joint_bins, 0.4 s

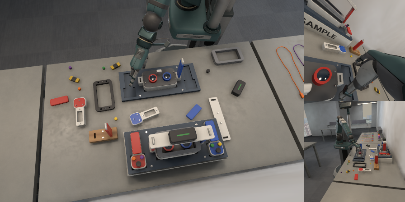R joints -62 16 125 -7 -4, 298 470 99, 12 13 -99, 41 90 16, 72, tips 15 -12 123, 15 106 124, 6 44 74. Torso joints 487. Base. Camera 233 902 826, -1 -39 -92, -100 -5 3

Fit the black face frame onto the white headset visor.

148 160 95 126 205 190 128 128 128 128 128 128 128 128 128 128 128 128 128
